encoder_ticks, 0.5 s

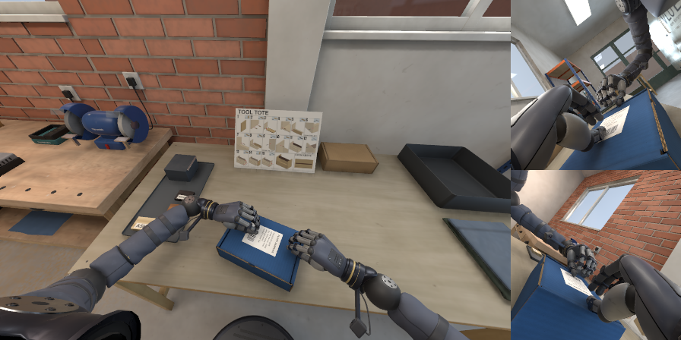R joints -2 53 -40 121 -31 19 66, 361 -53 92, 32 72 -61, 24 56 79, 7, tips 15 38 123, 21 60 125, 4 60 125, -13 60 121, -27 63 109. L joints 12 40 -29 98 -50 66 89, 394 79 93, -5 -79 -61, 4 61 -79, 8, tips 16 -37 124, 21 -60 126, 4 -61 126, -13 -60 122, -27 -63 109. Torso joints 719. Base. Head 11 43. Camera 130 16 616, 72 15 -68, 20 -98 0
2028,2650,1593,3428,1695,2266,2799,7,15,38,123,21,60,125,4,60,125,-13,60,121,-27,63,109,2188,2500,1714,3165,1478,2798,3064,8,16,-37,124,21,-60,126,4,-61,126,-13,-60,122,-27,-63,109,719,0,0,2048,2178,2538

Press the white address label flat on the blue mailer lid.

2028,2646,1590,3421,1694,2268,2797,23,14,21,126,21,60,125,4,61,125,-13,61,122,-27,63,109,2173,2487,1687,3265,1422,2714,3130,14,15,-32,125,21,-60,126,4,-61,126,-13,-60,122,-28,-63,109,720,0,0,2048,2178,2538
